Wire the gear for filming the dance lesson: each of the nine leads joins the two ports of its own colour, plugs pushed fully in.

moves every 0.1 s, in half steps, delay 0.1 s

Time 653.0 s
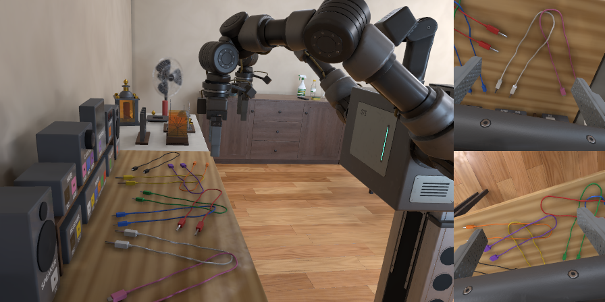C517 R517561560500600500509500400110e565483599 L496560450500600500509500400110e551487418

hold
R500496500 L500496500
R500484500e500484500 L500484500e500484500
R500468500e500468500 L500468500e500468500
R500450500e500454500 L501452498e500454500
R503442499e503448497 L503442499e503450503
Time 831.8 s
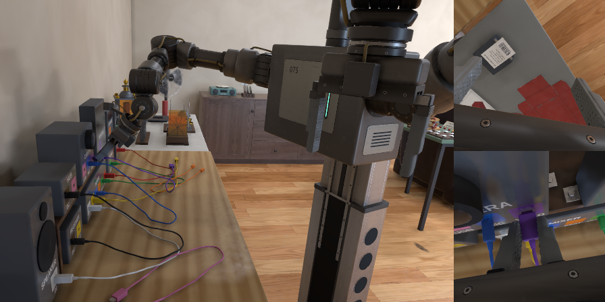C517 R403589501435576490484500599020e444507564 L544532353500600500577500436110e604461348

R472500496
R484500498
R496500500
R502500501
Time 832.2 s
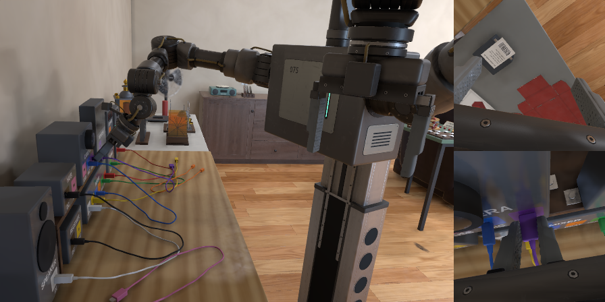C517 R403589501435575489483500599020e444508564 L544532352500600500577500436110e604461348

R506500500
hold
hold
hold
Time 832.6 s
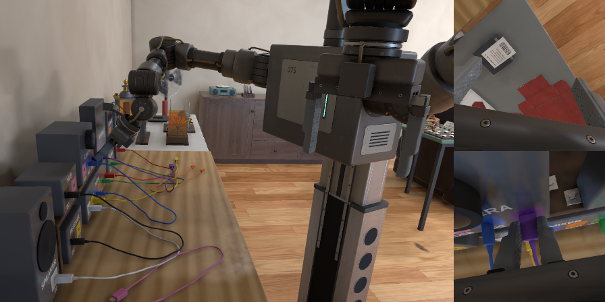C517 R403589501434574489484500599020e444508564 L543532352500600500577500436110e604461348

hold
R506500500500500500511
hold
hold
hold
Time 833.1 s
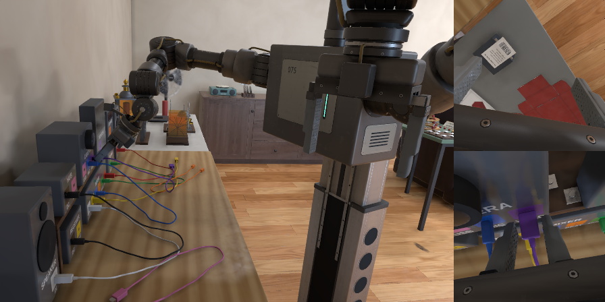C517 R404589501434574489484500599031e444508564 L543532352500600500577500436110e604461348

R504498500
R526484506
R554470515499502497500
R584470537498510495500e503460493
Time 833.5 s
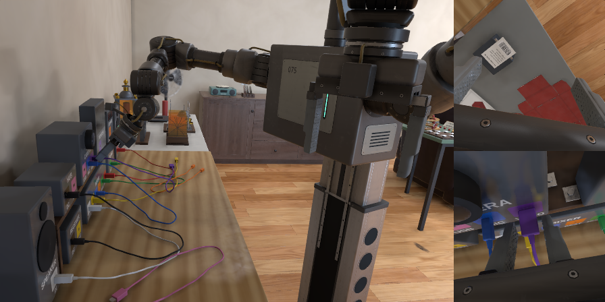C517 R407587502434574489484500599031e445506564 L543532352500600500577500436110e604461348

R597484561497518492495e504448484
R588500590492528486500e513456516
R566512613488536482500
R538522630485544477500
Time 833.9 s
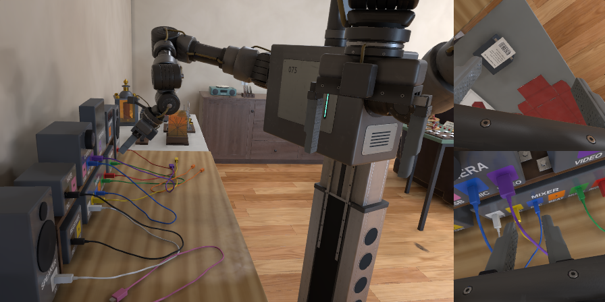C517 R424585514437578494497505600026e447499569 L543533352500600501577500436110e604461348

R517528639483550476500
R516532637483552476500
R527534635483554478500
R537534628483554478500
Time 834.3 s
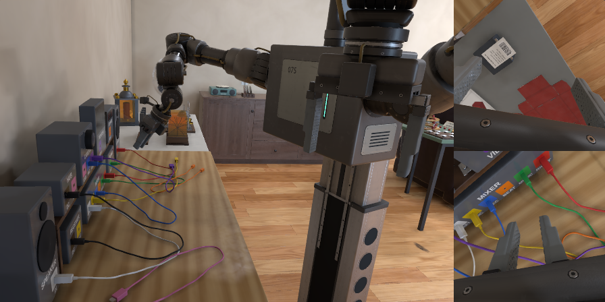C517 R428590541450586503530514594026e461506596 L543532353500600500577500436110e604461348

R540534625483556478500
R546538625485558479500
R549540622484558481500
R555542620484560481500e604544570
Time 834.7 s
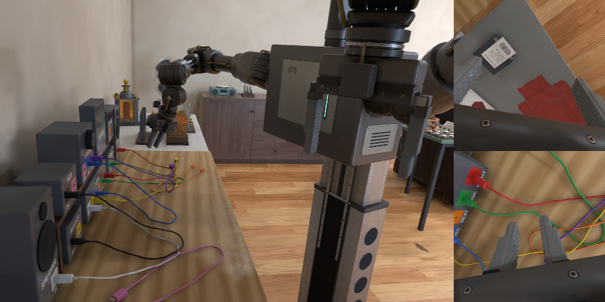C517 R436597565465593509565517574026e481518615 L543532352500600500577500436110e604461348

R559542613484560481500e599522560
R564542606484560481500e589496547
R566544601485560483500e584488539
R567544592487562484500e576492531
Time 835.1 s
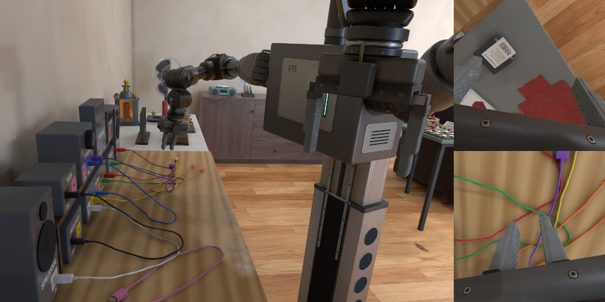C517 R448606587481598509591514540026e499519625 L543533352500600500577500436110e604461348

R569548587487562484500e572500525
R573552577485562483500e567502521
R570552568486558486500e562504517
R560550551489548489500e545506511
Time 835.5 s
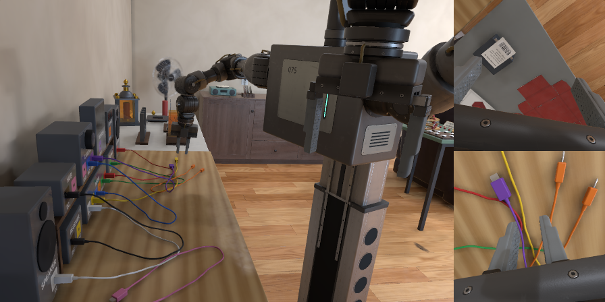C517 R461615603495600504600505499026e512519630 L543532352500600500577500436110e604462348

R546546537492538493500e532512506
R525530518496520494500
R510512508499508497500
hold
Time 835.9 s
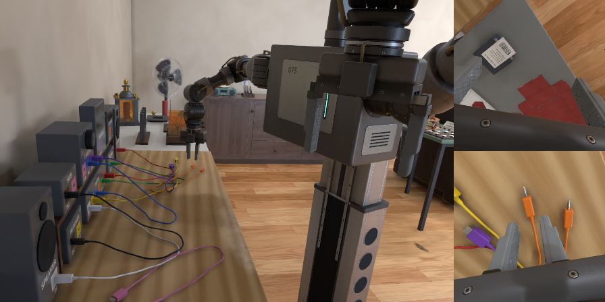C517 R469623609500600500597500477026e516521630 L543532352500600500577500436110e604461348

R500498500500500500500
hold
R502500501510502497505
R501504503529508492500
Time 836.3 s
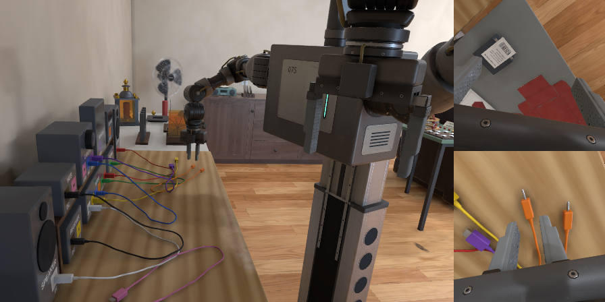C517 R469623610500600500597500476026e515521630 L543532352500600500577500436110e604461348

R500504504548514486500
R498502506558516482500e346490445
R500504506561516481500
R501508503560516478500e333526399
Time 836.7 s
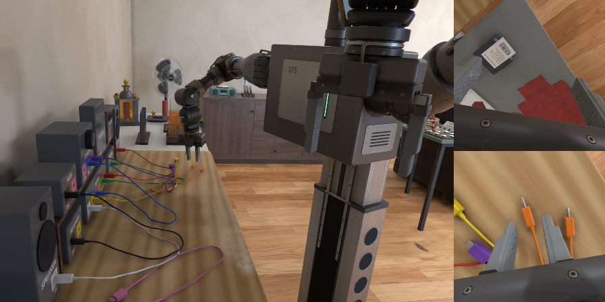C517 R469623611511595530595500468031e490519621 L543532352500600500577500436110e604461348

R503516503555516479500
R503526503547512479500
R501530503531508486500e415542414
R500532500516504493500e451526445
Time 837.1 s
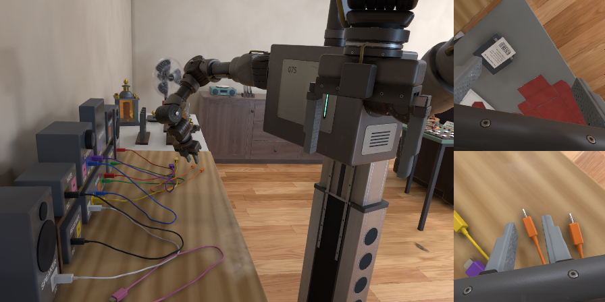C517 R470626611525579556591500460031e470526606 L543532352500600500577500436110e604461348

R500524500504502500469
R502514501500500500500
hold
hold
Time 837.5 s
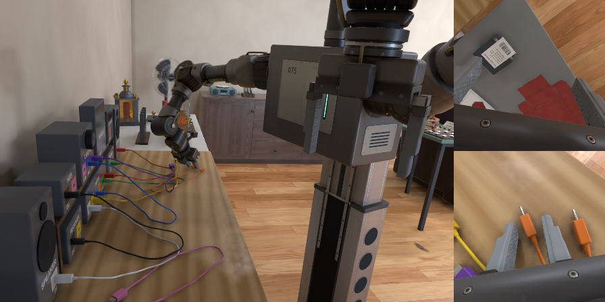C517 R470631611528574561591500458017e464530599 L543532352500600500577500436110e604461348

hold
hold
hold
hold
R491474496490496505500
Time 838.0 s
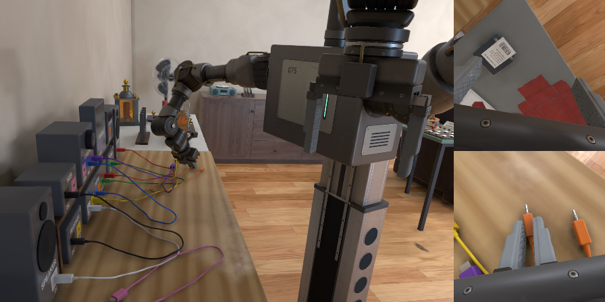C517 R470631611528574561591500458011e464530599 L543532352500600500577500436110e604461348

R478448491481488510500
R447434477473472515500e557446565
R419442460472456517500e545458545
R397454445475444516500
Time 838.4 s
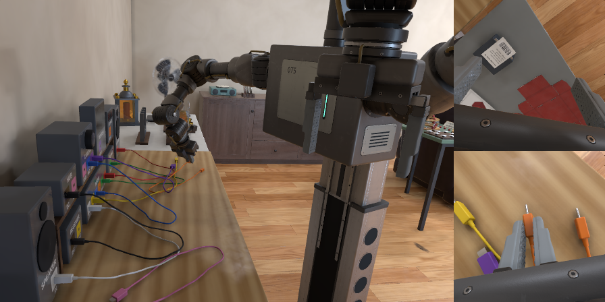C517 R463622608516583553595502469011e473521609 L543532352500600500577500436110e604461348

R389466438480438514500
R391476432485436511500
R394480429487434510500
R405484425489434511500
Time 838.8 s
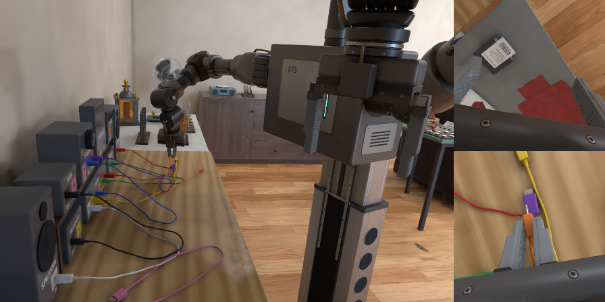C517 R445616598492590543600507504011e474520610 L543533352500600500577500436110e604461348

R410486422491434512500
R418490417492434510500
R424492413493434508500
R432496409493432508500e490494494
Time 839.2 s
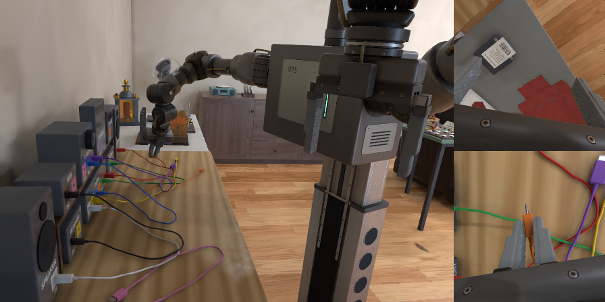C517 R425613581468591527585515550011e472519608 L543532352500600500577500436110e604461348

R440498406494432510500
R449498403493432512500
R460502399493434512500
R472504390492434514500
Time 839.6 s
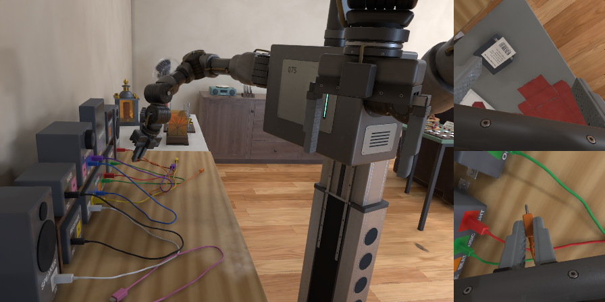C517 R414612563454589506554522581011e470519606 L543532352500600500577500436110e604461348

R485508383492434516500
R511512378493436519500
R529516374491438522500
R517524384490450531500
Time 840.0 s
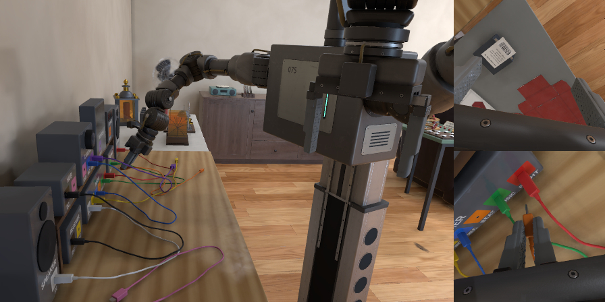C517 R412614540447583481512529595011e467522603 L543532352500600500577500436110e604461348

R489532406488464536500
R465538440490480531500
R460538472495492518500
R473526492
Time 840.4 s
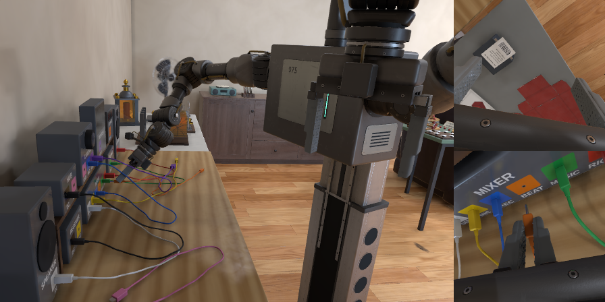C517 R409620524438570464485534593011e462529597 L543532352500600500577500436110e604461348

R490514498499500502500
hold
hold
hold
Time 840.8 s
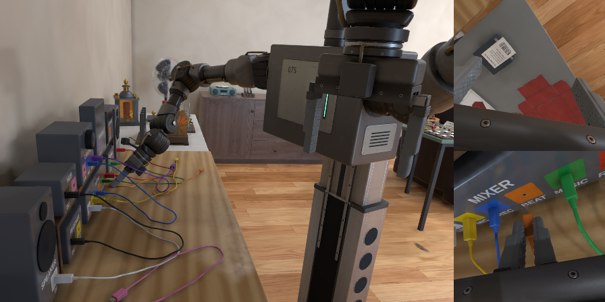C517 R407622523436568464484534593011e461530595 L543532352500600500577500436110e604461348

hold
R490500498
R484500498
R484500496
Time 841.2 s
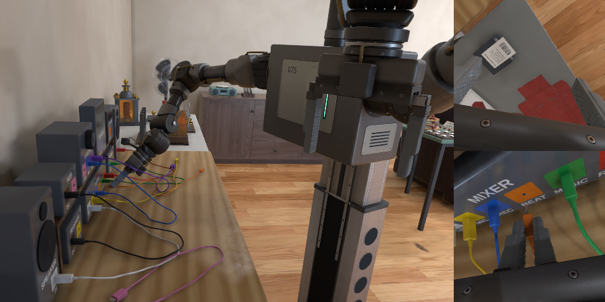C517 R406622523437568464484534593011e461530595 L543532352500600500577500436110e604461348

R494502500501500498500
R498500499
hold
hold
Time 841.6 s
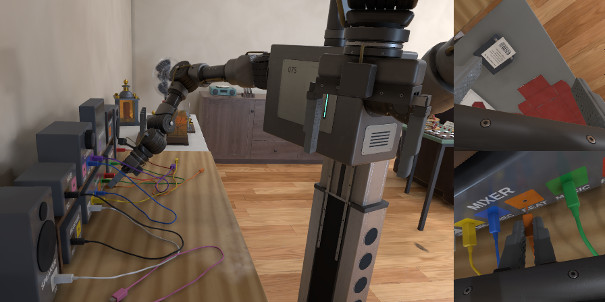C517 R404623523437569464485534593011e460530594 L543532352500600500577500436110e604461348

hold
R496500499
R490502498
R480502497
R474500496
